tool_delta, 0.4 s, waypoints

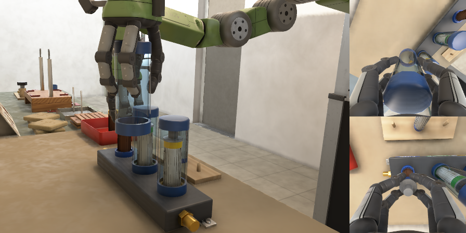R -118 165 742, 0 100 0, 53 0 -85, 5, tips 19 -10 145, 18 11 145, -18 11 145, -18 -11 145. L -63 56 482, 0 100 0, 37 0 93, 36, tips 18 26 145, 18 -26 145, -18 -26 146, -18 27 145. Base. Camera 300, 1 21 98, 100 -3 0

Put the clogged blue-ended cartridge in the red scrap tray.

R501499497500500500495t499515493i500478489m500477488r500524488 L500500500500500500485t499461480i503554462m503554464r503446463 B500500500
